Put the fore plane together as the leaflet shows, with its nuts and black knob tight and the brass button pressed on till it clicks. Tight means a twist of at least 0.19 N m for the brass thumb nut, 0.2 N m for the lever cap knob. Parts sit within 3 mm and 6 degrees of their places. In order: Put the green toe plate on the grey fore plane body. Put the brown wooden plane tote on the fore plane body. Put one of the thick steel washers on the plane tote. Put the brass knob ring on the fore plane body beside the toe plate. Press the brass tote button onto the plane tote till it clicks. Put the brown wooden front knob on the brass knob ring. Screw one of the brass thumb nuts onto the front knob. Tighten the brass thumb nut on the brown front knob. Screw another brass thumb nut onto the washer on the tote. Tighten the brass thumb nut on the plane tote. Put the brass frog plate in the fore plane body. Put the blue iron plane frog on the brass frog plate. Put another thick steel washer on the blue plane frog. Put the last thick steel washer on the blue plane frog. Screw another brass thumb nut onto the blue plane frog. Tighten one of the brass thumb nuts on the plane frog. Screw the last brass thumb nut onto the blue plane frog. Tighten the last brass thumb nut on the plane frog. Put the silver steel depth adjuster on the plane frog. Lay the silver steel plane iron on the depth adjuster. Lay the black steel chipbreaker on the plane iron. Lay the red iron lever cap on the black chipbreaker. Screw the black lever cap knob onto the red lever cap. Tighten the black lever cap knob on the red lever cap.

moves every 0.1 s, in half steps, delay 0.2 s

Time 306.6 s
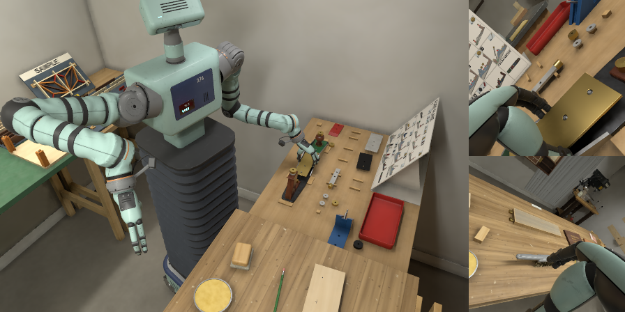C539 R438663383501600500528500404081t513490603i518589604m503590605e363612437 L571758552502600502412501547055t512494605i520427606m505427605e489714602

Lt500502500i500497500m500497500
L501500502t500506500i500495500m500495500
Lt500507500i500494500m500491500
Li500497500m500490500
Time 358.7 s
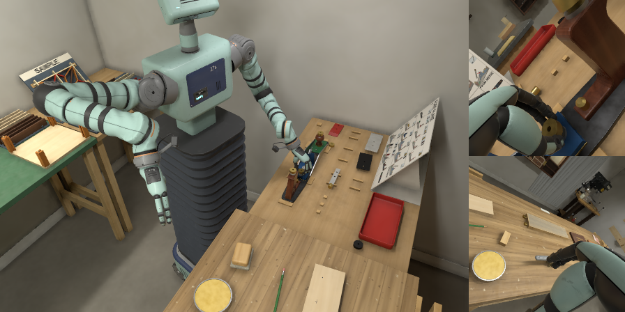C539 R449664404501600500528500404081t513490603i518589604m503590605e374612458 L563758537500600499418500557018t512476604i520446605m505444604e527709623

L501498502502540499500t501484496i499507498m500507498
L502498501502578499500
L501500502499590502500e621410528
L501500502499592502500
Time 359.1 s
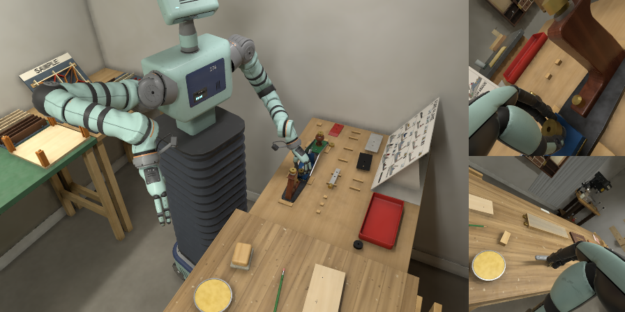C539 R448664404501600500528500404081t513490603i518589604m503590605e374612458 L562758537501600501438500578018t512476604i520447605m505445605e537703628

L500498500499592502500
L500498500499590504500
L502498501499584504500
L508498502502576501500
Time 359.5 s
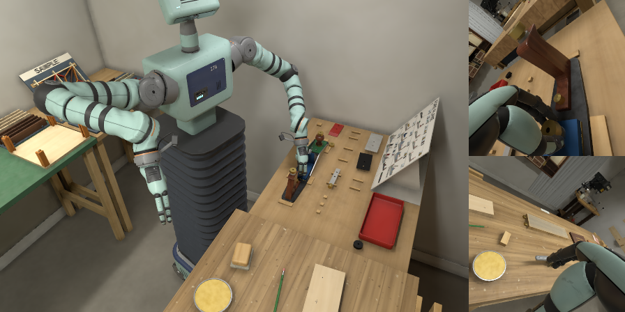C539 R449663405500600500528500404081t513490603i518589604m503590605e374612458 L562758537501600500503500600017t512477605i520448604m505445605e562680625

L508498500502578499500t501483494
L504498499499586502500
L502498499499590504500t497485495i498508498m500507497
L502498499499592502500
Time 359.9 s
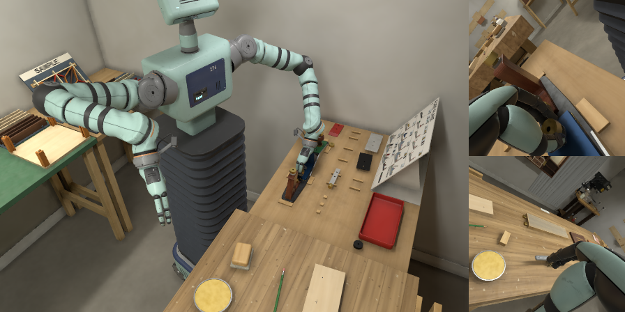C539 R448664404501600500528500404081t513490603i518589604m503590605e374612458 L563758538501600501560499580017t515476604i520446605m505445605e570673614

L501498496499592502500
L501496496500592500500e504504420
L499496496500592500500
L499498496500592500500t497486495i499507497
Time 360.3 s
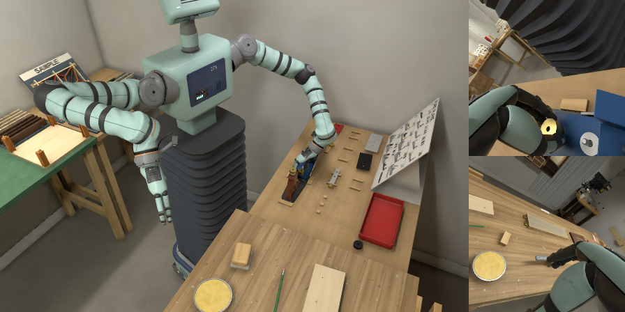C539 R449663404500600500528500404081t513490603i518589604m503590605e374612458 L563758538500600499597500523018t515476604i519446605m505444605e571676600

L499496496501566498500t498493498i500503499m500503499
L499494498t500501500i500500501m500500501
L498494499500476500500i500499500m500499500
L498496499500426500500t500502500i499499500m500499500
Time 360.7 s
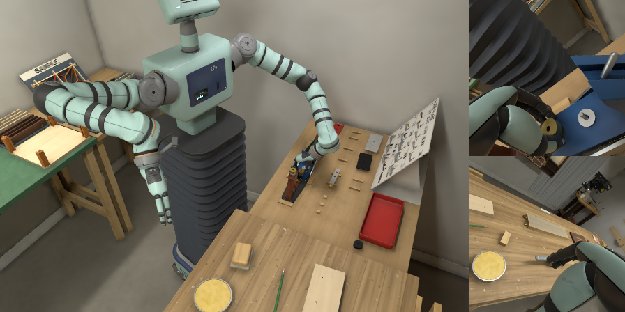C539 R449664404500600500528500404081t513490603i518589604m503590605e374612458 L563758538500600500597500477019t515476604i520445605m505443605e570676589

L499498502500400500500t499502500i499498499m500498499e505494576
L499498504500394500500t500503500i499497500m500497500
L499498504498394501500t500504500i500497500m500496500
L501496502498392501500m500499500
